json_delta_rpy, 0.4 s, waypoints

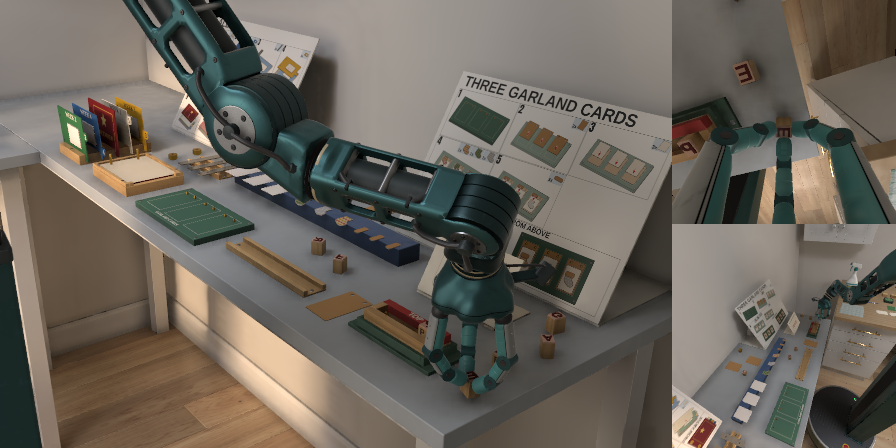R 382 -332 880, 0 0 -100, -64 -77 0, 13, tips 0 -18 152, 15 9 152, -7 4 147. Base. Camera -149 -966 1406, 45 81 -38, 87 -49 0

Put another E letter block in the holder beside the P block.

{"arm": {"position": {"x": 12.4, "y": 11.3, "z": 51.6}, "rotation": {"roll": -0.1, "pitch": -0.1, "yaw": -6.2}, "grip": 0.00, "thumb": {"thumb_x": 0.0, "thumb_y": 10.7, "thumb_z": -4.9}, "index": {"index_x": -12.9, "index_y": -7.4, "index_z": -7.2}, "middle": {"middle_x": 1.1, "middle_y": -1.1, "middle_z": -0.5}}}
